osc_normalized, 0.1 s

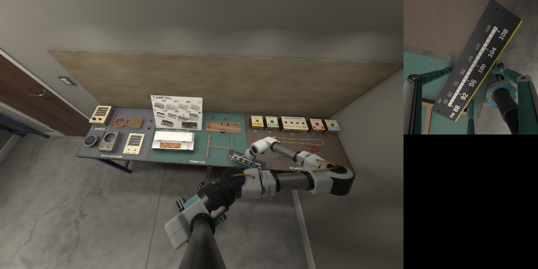R 101 -506 15, 4 3 -100, -55 84 1, 108, tips 0 -60 200, 53 31 200, -52 29 200. Base. Head -35 62. Camera 29 -48 1080, 38 -26 -89, -57 -82 -1

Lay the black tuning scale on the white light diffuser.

[-0.005, 0.001, 0.018, 0.000, 0.000, 0.000, -0.06, 0.000, 0.000, 0.000, 0.000, 0.000, 0.000, 0.000, 0.000, 0.000, 0.000, 0.000, 0.000, 0.000, 0.000]
